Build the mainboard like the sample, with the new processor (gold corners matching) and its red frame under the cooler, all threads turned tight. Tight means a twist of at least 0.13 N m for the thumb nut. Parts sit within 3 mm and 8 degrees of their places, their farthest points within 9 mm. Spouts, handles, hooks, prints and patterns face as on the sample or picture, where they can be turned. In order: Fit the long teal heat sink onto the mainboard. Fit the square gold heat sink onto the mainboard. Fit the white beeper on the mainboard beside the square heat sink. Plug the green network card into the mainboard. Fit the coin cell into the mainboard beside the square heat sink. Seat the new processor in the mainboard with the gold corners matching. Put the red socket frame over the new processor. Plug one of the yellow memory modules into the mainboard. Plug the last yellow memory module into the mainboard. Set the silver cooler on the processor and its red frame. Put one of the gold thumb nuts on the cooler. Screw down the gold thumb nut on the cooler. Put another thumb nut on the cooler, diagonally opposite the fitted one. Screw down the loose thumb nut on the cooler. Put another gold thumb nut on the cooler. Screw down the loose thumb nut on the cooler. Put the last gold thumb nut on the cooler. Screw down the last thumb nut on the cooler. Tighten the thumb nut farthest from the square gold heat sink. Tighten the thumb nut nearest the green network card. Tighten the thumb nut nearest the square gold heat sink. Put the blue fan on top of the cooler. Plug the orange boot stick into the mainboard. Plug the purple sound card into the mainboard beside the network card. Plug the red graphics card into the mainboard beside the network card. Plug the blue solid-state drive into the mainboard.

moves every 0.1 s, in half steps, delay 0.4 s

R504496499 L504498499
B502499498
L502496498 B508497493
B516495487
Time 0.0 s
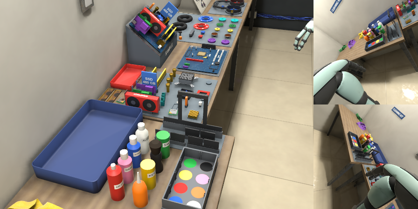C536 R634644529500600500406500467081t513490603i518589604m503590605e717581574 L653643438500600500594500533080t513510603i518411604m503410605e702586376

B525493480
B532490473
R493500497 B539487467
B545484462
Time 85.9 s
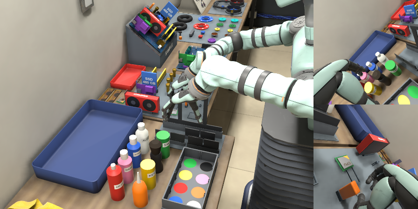C536 R514709542500600500400500500016t514520590i514559591m505537563e583672602 L512655440506600498594494466080t513510603i518411604m503410605e591610388

R506510502490498515500
R504508501489498512500
R504506501492500509500
R504506501
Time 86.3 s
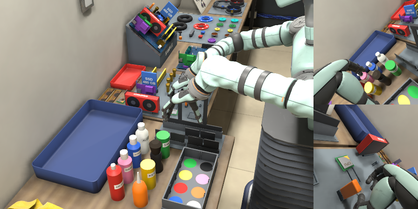C536 R515710541496600497400496500016t514520590i514559591m505537563e584673603 L512655440506600498594494466080t513510603i518411604m503410605e591610388

R501504501
R501502501
hold
Rt500503500i500498500
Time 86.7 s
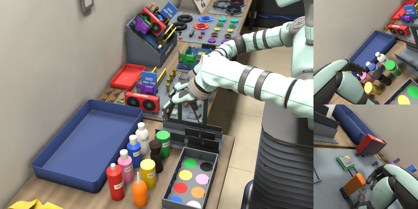C536 R515712541488599491401488500016t514520590i514559591m505537563e588678605 L512654440506600498594494466080t513510603i518411604m503410605e591610388

Rt500505500i500496500
Ri500496500
Ri500496500
Ri500496500
Rt500501500i500496500
Rt500502500i500495500
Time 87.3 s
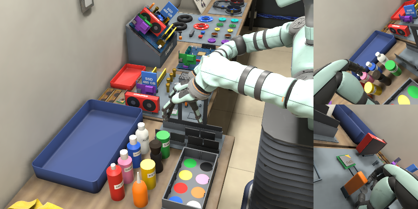C536 R515713542488599491401488500013t514522590i514558591m505537562e589678605 L512655440506600498594494466080t513510603i518411604m503410605e591610388

Rt500502500i500495500
Rt500503500i500495500
Ri500495500
Rt500503500i500496500
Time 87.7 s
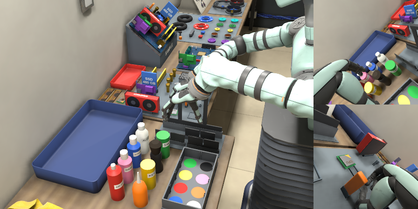C536 R515713542488599491401488500007t514525590i515553591m505537562e589678605 L512655440506600498594494466080t513510603i518411604m503410605e591610388

Rt500498500i500496500
Ri500496500
Rt500502499i500499500
Rt501505498i501498499m500500498
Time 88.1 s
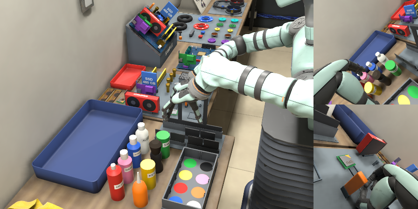C536 R515713541488599491401488500002t514527591i515548591m505537562e589678605 L512654440506600498594494466080t513510603i518411604m503410605e591610388

Rt501506498m500500497
R503496500
R503486500t500503499i500498499m500500497
R503470503t500502500m500500497
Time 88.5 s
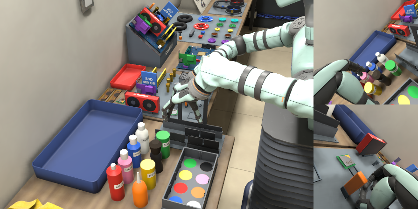C536 R515713542488599491401488500001t514526591i516544591m505537562e589678605 L512655440506600498594494466080t513510603i518411604m503410605e591610388

R509452514t500502502i500499501m500500503
R512452516t500503501i500500501
R509474511t500504501 L504496501
R504492504t499500500
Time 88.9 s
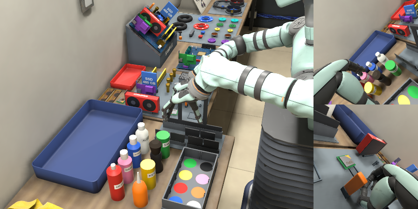C536 R515712541488599491401488500000t515532589i517543590m505537559e588678605 L512655440506600498594494466080t513510603i518411604m503410605e591610388

Rt500502499i500497499m500500499
Rm500500498
Rt501501499i500499499
R503494503t500497500i499504500m500500501
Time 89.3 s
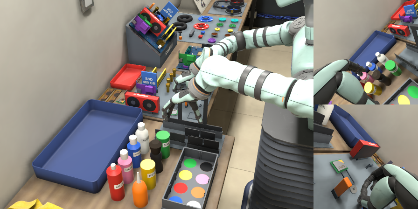C536 R516704544488599491401488500000t515534590i516543592m505536562e588674608 L512654440506600498594494466080t513510603i518411604m503410605e591610388

R503486503t500494500i499508500
R501476501t500499500i499504500
R497484497503500497500t500496500i499506500m500500501
R494502492507500493500t500492500i499509500
R491516489511500488500t500489500i499511500
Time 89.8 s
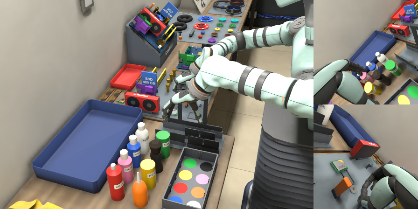C536 R516704544488599491401488500000t515533590i516544592m505536561e588674608 L512655440506600498594494466080t513510603i518411604m503410605e591610388

R491524489510500485500i499508500
R494524492508500488500
R496518496505500494500
R500512500
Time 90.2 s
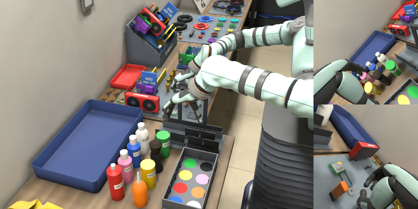C536 R516703543491599493400491500004t514528590i515551592m505536562e586672607 L512654440506600498594494466080t513510603i518411604m503410605e591609388

hold
hold
R503508500
R503520500
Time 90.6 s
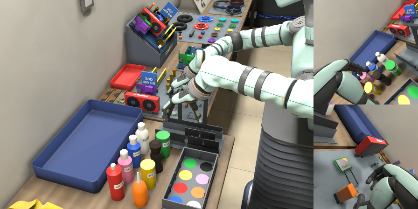C536 R514708541500600500400500499016t514519590i514559592m505536562e582672601 L512655440506600498594494466080t513510603i518411604m503410605e591609388

R503518500500498500500
R501510501
R501504501
hold
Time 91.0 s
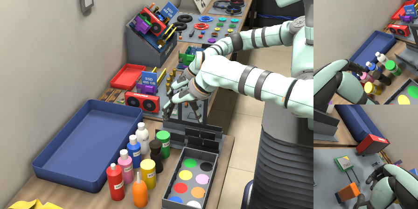C536 R514710541500600500400500499016t514519590i514559592m505536562e583673601 L512654440506600498594494466080t513510603i518411604m503410605e591609388

hold
Rt500503500i500497500
Rt500505500i501495500
hold
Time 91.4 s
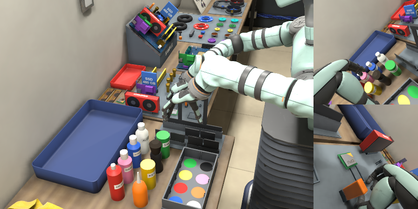C536 R514713541500600500400500498016t514519590i514559592m505536562e583674601 L512654440506600498594494466080t513510603i518411604m503410605e591609388

Ri501495500
Rt500502500i500495500
Ri500495500
Rt500499500i500499500
Rt500500499i500498499m500500499
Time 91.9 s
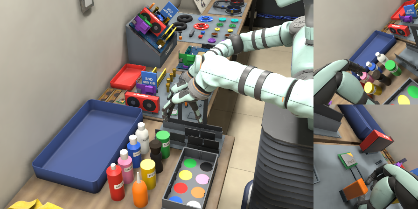C536 R514713541500600500400500498011t514523590i515556591m505536562e583674601 L512655440506600498594494466080t513510603i518411604m503410605e591609388

R503496503t500502498i500497498m500500497
R503484503
R503470503t501504499i501496499m500500497
R509454511500502500500m500500497
